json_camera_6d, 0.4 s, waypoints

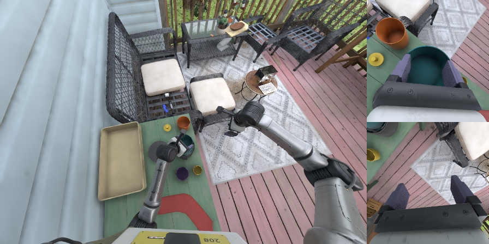R 244 16 636, -8 27 96, 30 -91 28, 94. L 9 119 722, 52 -15 84, 68 67 -29, 72. Base. Camera 874, 0 -40 -92
{"right": {"position": [0.244, 0.016, 0.636], "rotation": [-0.950, -0.312, 0.011, 0.302, -0.912, 0.278], "gripper": 0.094}, "left": {"position": [0.009, 0.119, 0.722], "rotation": [0.520, -0.726, -0.451, 0.681, 0.671, -0.295], "gripper": 0.072}, "base": [0.000, 0.000, 0.000]}

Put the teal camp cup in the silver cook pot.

{"right": {"position": [0.244, 0.016, 0.636], "rotation": [-0.950, -0.312, 0.011, 0.303, -0.912, 0.278], "gripper": 0.094}, "left": {"position": [0.009, 0.145, 0.780], "rotation": [0.520, -0.726, -0.450, 0.681, 0.670, -0.294], "gripper": 0.079}, "base": [0.000, 0.000, 0.000]}
